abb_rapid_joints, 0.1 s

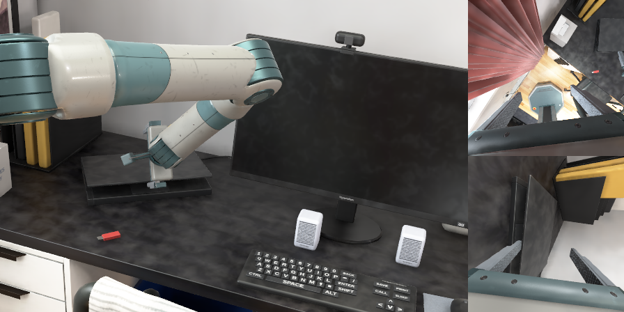R joints 67 78 -114 95 -31 -30 -140, 619 -630 113, 85 -14 -51, 51 -8 86, 128. L joints 123 6 -106 96 -58 77 -99, 518 -73 460, 0 0 -100, 0 -100 0, 128. Torso joints 775. Camera -749 -136 851, 79 -43 -44, -44 -89 7
T_ROB_R: MoveAbsJ [67.0,77.9,-114.4,94.9,-31.4,-29.6,-139.9], vmax, fine, tool0;
T_ROB_R: g_MoveTo 128.0;
T_ROB_L: MoveAbsJ [122.6,6.3,-105.5,95.9,-58.1,77.0,-98.6], vmax, fine, tool0;
T_ROB_L: g_MoveTo 128.0;
Set_torso [775.1];

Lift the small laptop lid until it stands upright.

T_ROB_R: MoveAbsJ [65.8,76.9,-113.8,93.6,-33.4,-30.0,-137.7], vmax, fine, tool0;
